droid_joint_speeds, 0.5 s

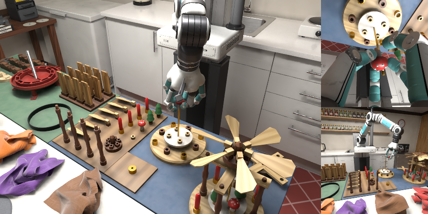R joints -31 36 84 -5 72 156, 566 275 1059, -15 -17 -97, -53 -82 23, 28, tips 0 -8 146, 31 -10 146, 17 23 146, -17 24 147, -25 -8 147. Torso joints 753. Base. Camera 1142 616 1509, -66 -49 -57, -58 81 -2

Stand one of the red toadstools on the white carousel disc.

[0.00, 0.29, 0.05, -0.01, -0.34, 0.03, 0.92, 0.000, 0.000, 0.000, 0.000, 0.000, 0.000, 0.000, 0.000, 0.000, 0.000, 0.000, 0.000, 0.000, 0.000, 0.000, 0.000, 0.000, 0.000, 0.000]
